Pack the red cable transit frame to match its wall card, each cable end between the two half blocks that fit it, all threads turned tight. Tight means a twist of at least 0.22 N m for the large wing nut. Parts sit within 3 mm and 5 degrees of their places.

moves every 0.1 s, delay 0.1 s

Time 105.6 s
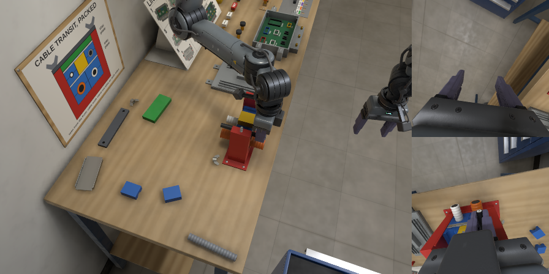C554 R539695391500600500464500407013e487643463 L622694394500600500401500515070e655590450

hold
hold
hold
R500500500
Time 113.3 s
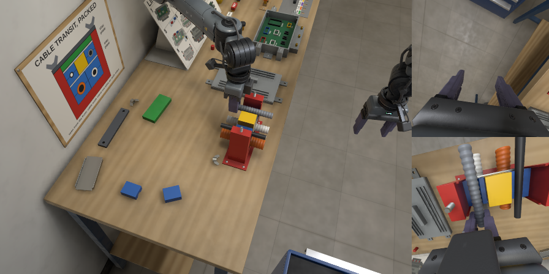C554 R521694419501600500464500407019e469631492 L622694395500600500401500515070e655590450

R500505500
R500502500
R500502500
hold
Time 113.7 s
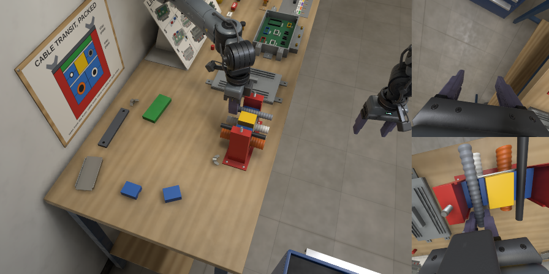C554 R521695419501600499464500407019e470631493 L622694394500600500401500515070e655590450

hold
R500502500500500501540
R500502500500500501540
R500502500500500501540
R500502500500500500540
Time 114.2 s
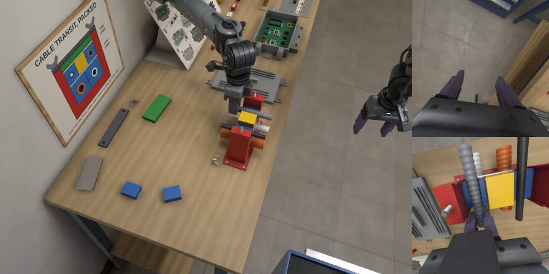C554 R521695419501600499464500407019e469631492 L622694394500600500401500515070e655590450

R500501500500500500540
R500500500501500500528
hold
R500500500500500500500
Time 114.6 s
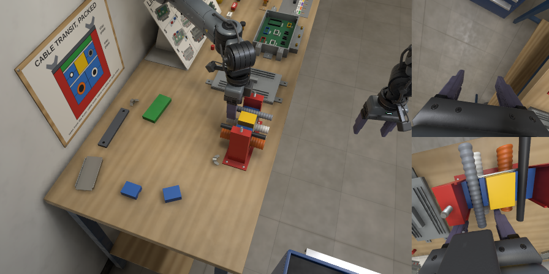C554 R521696419500600500464500407059e470631492 L622694395500600500401500515070e655590450

hold
hold
R500495500
R500482500
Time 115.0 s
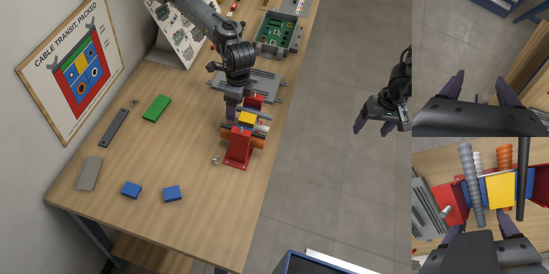C554 R521696419500600500464500407069e470631492 L622694394500600500401500515070e655590450

R499469499
R498461497500501500500
R493465490500505500500e492503487
R481483475500511500500e511508493
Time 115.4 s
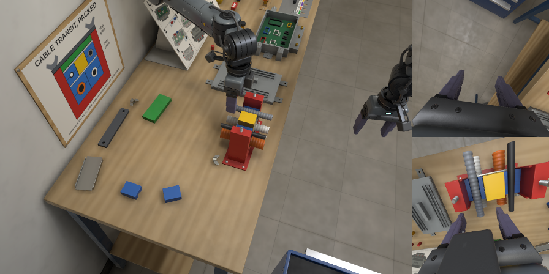C554 R521684419500600500463500407069e465631489 L622694394500600500401500515070e655590450

R471501462500517500500e528513496
R468514457501520500500e536516492
R466520456500520501500e535516484
R465521455500520501500e531515477
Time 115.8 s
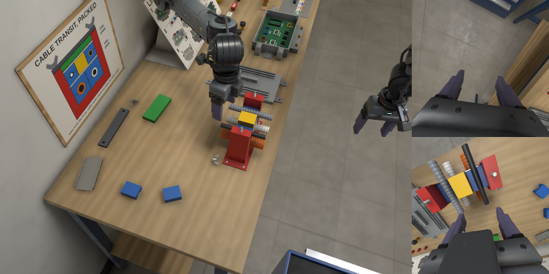C554 R510682405501600500443500418069e474636486 L622694395500600500401500515070e655590450

R465522455500520501500e527514470
R465522455500520501500e523512464
R465522455499520501500e519510460
R465522455499520501500
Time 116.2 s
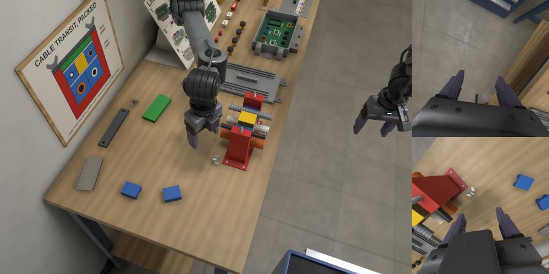C554 R493692383500600500419501441069e489643469 L622694394500600500401500515070e655590450

R465521456500520501500
R467520457500519500500
R471518462499517500500
R477515471499513501500
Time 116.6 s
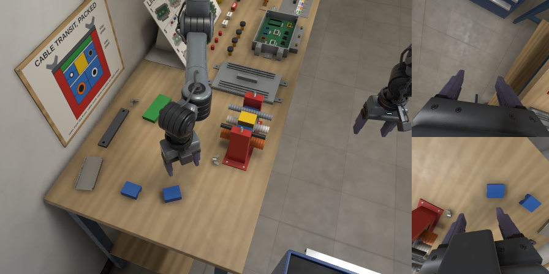C554 R478701365501600500406501467069e495644449 L622694394500600500401500515070e655590450

R484510481500508501500
R493505491500504501500
hold
hold
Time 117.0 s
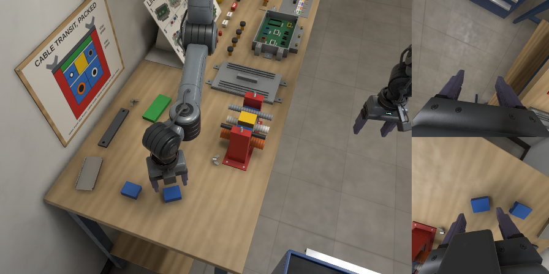C554 R472704358500600500403500477069e495643442 L622694394500600500401500515070e655590450

hold
R500509500
R499519500
R499523500
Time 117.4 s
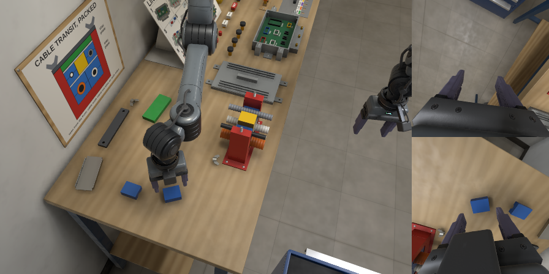C554 R472706358500600500403500477069e496643442 L622694394500600500401500515070e655590450

R499523500
R500521500
R501517500
R500509500
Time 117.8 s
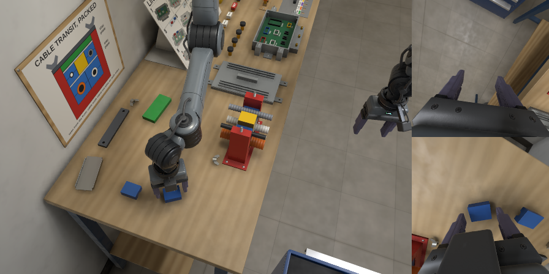C554 R472716358500600500403500477069e500642440 L622694395500600500401500515070e655590450

hold
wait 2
R501500500500500500460
R500500500500500500460
R500500500500500500460
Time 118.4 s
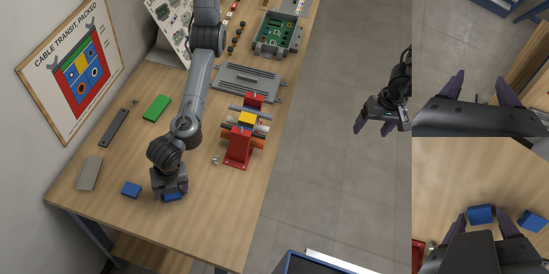C554 R472718358500600500403500477069e501642439 L622694394500600500401500515070e655590450

hold
hold
R500499500500500500460
R500499500500500500490
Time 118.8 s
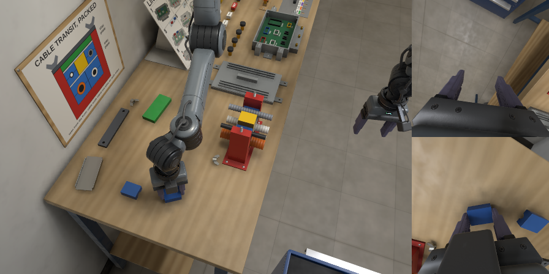C554 R472718358500600500403500477050e500642439 L622694394500600500401500515070e655590450

R500500500500500500490
R500498500500500500490
R501486501500499500500
R502473503500496500500
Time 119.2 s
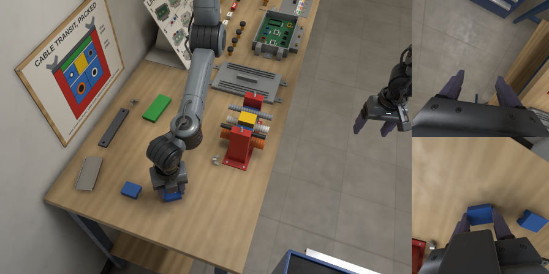C554 R473717358500600500403500477050e500642439 L622694394500600500401500515070e655590450

R510465510500486500500
R519462518500475501500
R527464526500468501500
R530468529500464501500
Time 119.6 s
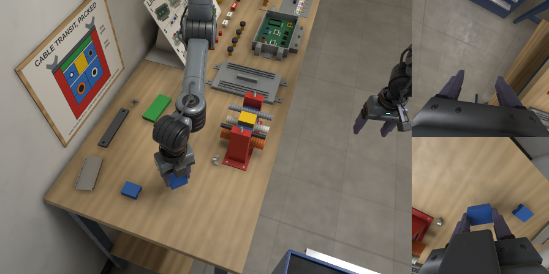C554 R480700365498600499416498446050e493644454 L622694395500600500401500515070e655590450

R532471530499462501500e488499535
R531472529499461500500
R531473529499462500500
R531475529499462500500
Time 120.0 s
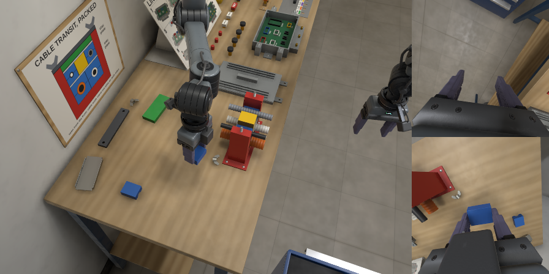C554 R492689376498600497453496412050e489643465 L622694395500600500401500515070e655590450

R531478530499462500500
R531480529499462500500
R532482528499462500500
R532485528499462499500e498493522
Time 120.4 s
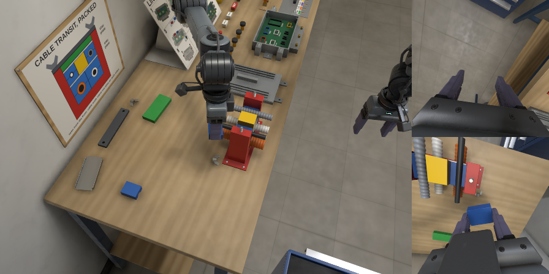C554 R506679389500600494509494401050e488641478 L622694395500600500401500515070e655590450

R531488529499462499500e498492522
R531490530499463499500e499493521
R532491530499463499500
R531492529499463498500
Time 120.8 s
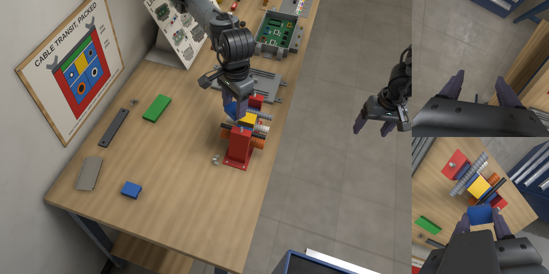C554 R522673403505600494567492426050e486637489 L622694395500600500401500515070e655591450

R530497528499464498500
R528503526500467498500
R517513516500480499500
R506520505500493499500
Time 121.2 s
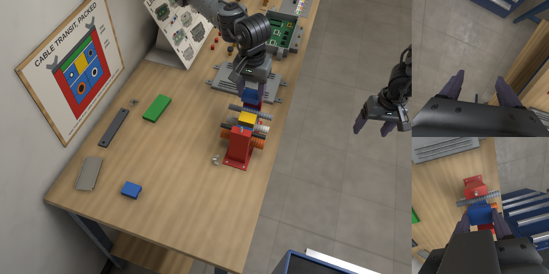C554 R533675413510599496593490464050e485635494 L622694395500600500401500515070e655590450

R500515501
hold
hold
hold
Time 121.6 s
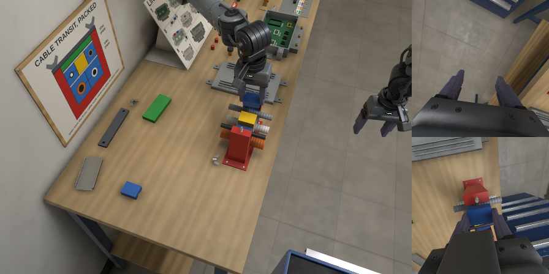C554 R533678414510599496593489465050e485634495 L622694394500600500401500515070e655590450

R500505499
R500510499500500501500
R499509500
R499505501
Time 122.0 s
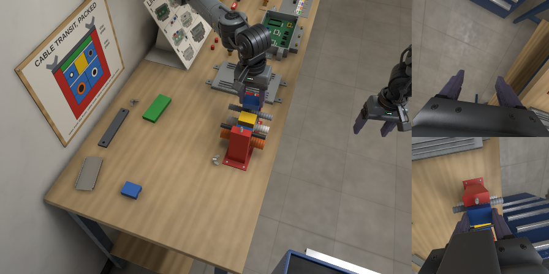C554 R533681414509600496593490465050e485634495 L622694394500600500401500515070e655590450

R500503502
R499502502
R499504501501500504500
R501507500503500508500
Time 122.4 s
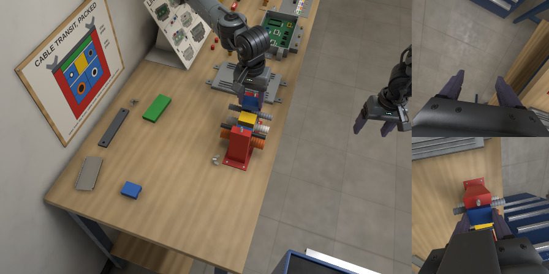C554 R533683414507600497593492464050e482635493 L622694395500600500401500515070e655590450

R501510500503500507500
R501512500501500504500
R501512501
R500510500
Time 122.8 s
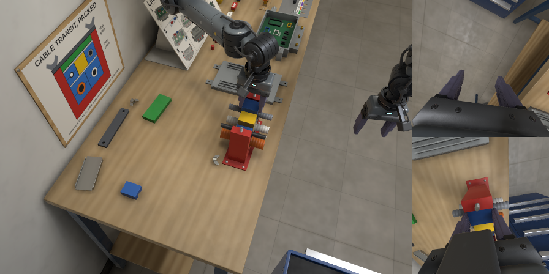C554 R533688414499600499593500464050e477637485 L622694394500600500401500515070e655590450

R500508500
R500506500
hold
hold
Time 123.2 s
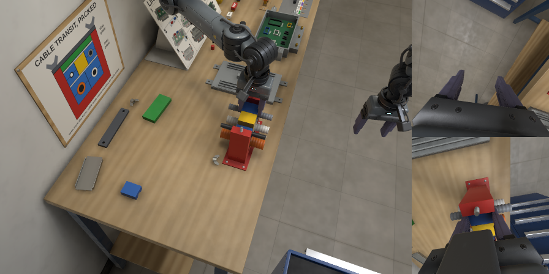C554 R533690414500600499594500465050e477637485 L622694394500600500401500515070e655590450

R500501500500500500520
hold
hold
hold
hold
